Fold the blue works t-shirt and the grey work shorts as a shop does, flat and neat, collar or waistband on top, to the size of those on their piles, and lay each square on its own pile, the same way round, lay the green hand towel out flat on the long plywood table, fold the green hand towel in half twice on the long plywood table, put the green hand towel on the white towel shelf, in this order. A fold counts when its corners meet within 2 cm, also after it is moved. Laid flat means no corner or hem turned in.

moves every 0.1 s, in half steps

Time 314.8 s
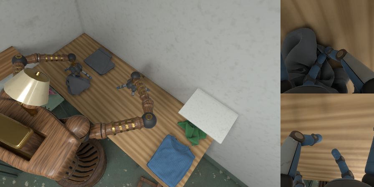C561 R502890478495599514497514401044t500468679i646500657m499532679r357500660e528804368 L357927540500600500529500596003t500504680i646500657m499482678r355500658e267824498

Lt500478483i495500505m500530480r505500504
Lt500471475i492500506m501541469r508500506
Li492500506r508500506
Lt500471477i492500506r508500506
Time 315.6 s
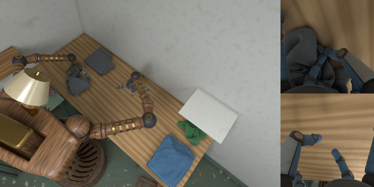C561 R502890478495599514497514401044t500468679i646500657m499532679r357500660e528804368 L357927539500600500529501596000t500504678i627500671m499485676r372500670e267824498

Li492500505r506500504
Li491500504r506500504
L499502502i492500504r507500504
Lr508500504
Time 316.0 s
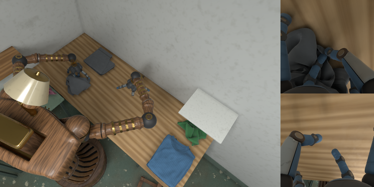C561 R502890478495599514497514401044t500468679i646500657m499532679r357500660e528804368 L357927540500600499529501596000t500504678i617500676m499485676r380500675e267824498

hold
hold
hold
L499502502
hold
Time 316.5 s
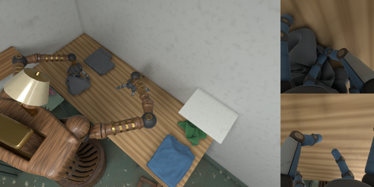C561 R502890478495599514497514401044t500468679i646500657m499532679r357500660e528804368 L358927540500600499529501596000t500504678i616500677m499485676r384500677e267824498

hold
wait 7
L499494502
L504482506
L510464511501502498500
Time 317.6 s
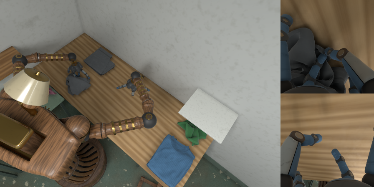C561 R502890479495599514497514401044t500468679i646500657m499532679r357500660e528804368 L358925541500600500530500596000t500504678i616500677m499485676r384500677e268823498

L516450514500504500500
L521444516500508500500
L526448516500512500500
L520462509500510500500
